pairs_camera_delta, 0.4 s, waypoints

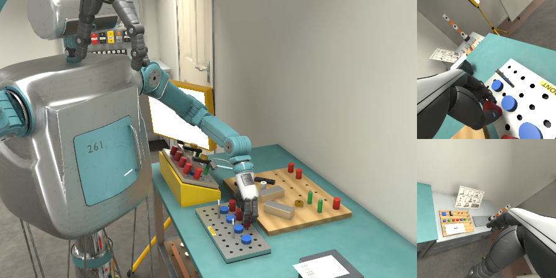R -140 -119 595, 2 93 37, 84 19 -51, 96, tips 15 -12 123, 21 106 124, 4 106 125. L 119 242 1303, 3 94 34, -33 -31 89, 14, tips 16 -31 124, 25 -59 125, 7 -61 125. Base. Camera 767, -2 -93 -37

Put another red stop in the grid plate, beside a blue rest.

R: position x=+0 y=+0 z=+0 | L: position x=+1 y=+8 z=+3 rotation rx=-0.5 ry=+0.1 rz=-0.2 grip=-13 thumb thumb_x=+3 thumb_y=-24 thumb_z=-8 index index_x=-3 index_y=+12 index_z=-4 middle middle_x=-1 middle_y=+12 middle_z=-5 | base forward=+0 left=+0 turn_left=+0.0
